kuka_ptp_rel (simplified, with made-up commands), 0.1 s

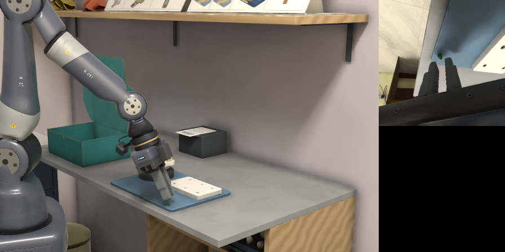R joints 18 13 118 -16 27 30, 405 -140 40, 32 -23 -92, 58 81 -1, 14. Torso joints 478. Camera 72 -1333 480, 30 93 -22, 95 -31 0

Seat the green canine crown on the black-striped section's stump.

PTP_REL {A1 0.03, A2 0.20, A3 0.15, A4 -0.15, A5 -0.32, A6 0.15}
